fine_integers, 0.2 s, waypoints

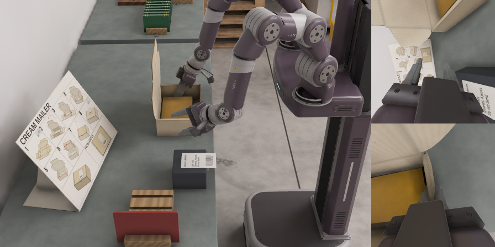R 525 -151 32, 47 0 -88, 0 -100 0, 13. L 504 232 158, 73 -45 -52, -37 38 -85, 55. Base. Camera 438 1548 1103, 3 -81 -58, -100 -1 -3
52452,-15074,3179,-30439,53,-7626,1336,50373,23159,15768,-10165,21258,-11160,5467,0,0,0

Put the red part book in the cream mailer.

52467,-15073,3119,-30483,68,-7541,0,50197,29705,15698,-13502,19244,-12548,5167,-1,-7,1
